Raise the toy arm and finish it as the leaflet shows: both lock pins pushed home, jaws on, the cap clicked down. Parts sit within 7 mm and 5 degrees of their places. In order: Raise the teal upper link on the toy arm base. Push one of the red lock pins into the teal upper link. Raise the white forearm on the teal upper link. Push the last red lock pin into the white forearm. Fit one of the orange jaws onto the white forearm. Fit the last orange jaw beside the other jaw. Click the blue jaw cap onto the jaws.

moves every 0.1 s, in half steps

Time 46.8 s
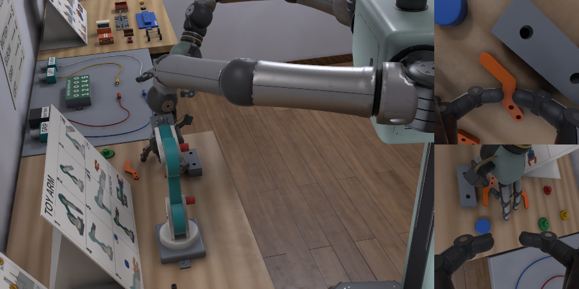C533 R463681603468574441411456494027t500477629i523599632m500521631r477603629e554632676 L458721568499599514573510432008t500515629i523411640m500490630r477412640e509627507

L503496497i500505503r500507504
L503490497i500505503r500507504
L503478497i500505502r500507504
L508464499500504500500
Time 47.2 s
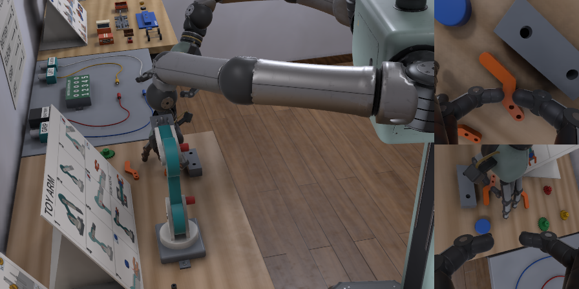C533 R463681603468574441410456494027t500477629i523599632m500521631r477603629e554632676 L458718568499599514572511432008t500515630i523418643m500490630r477420645e509626506

L520450504499508502500
L533438504499512502500i500504502
L546428502500516500500
L551420496500512500500e498440465
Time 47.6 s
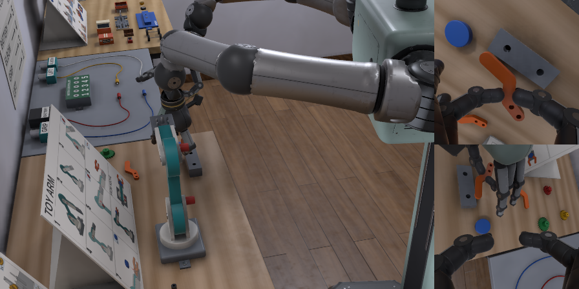C533 R463681603468574441411456494027t500477629i523599632m500521631r477603629e554632676 L465704570500599514565511425008t500515630i523421645m500490630r477422645e508618501

L549412479501502498500e502426454
R500500494 L541408464501492496500e507420454
R491506489501500498500 L529406453498484496500e514420455
R477514481502500494500 L520404449497478497500e521420460
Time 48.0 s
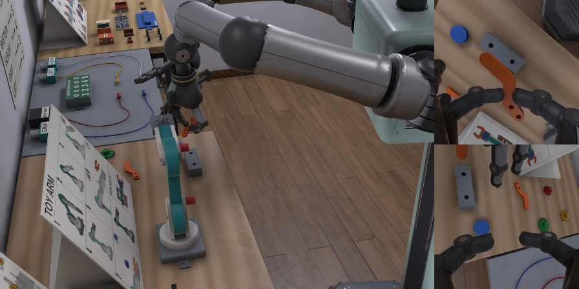C533 R461682602469574441410457493027t500477629i523599632m500521631r477603629e552632675 L473684562499599514571510430008t500515630i523422645m500490630r477422645e509600490

R459526471503502490500 L515404445497476497500e528418463
R442536460505502488500 L511408444497476497500e534420466
R433542452507502485500 L506412440498476499500e536428463
R430546447508502484500e403498413 L499418439501476498500e529448459
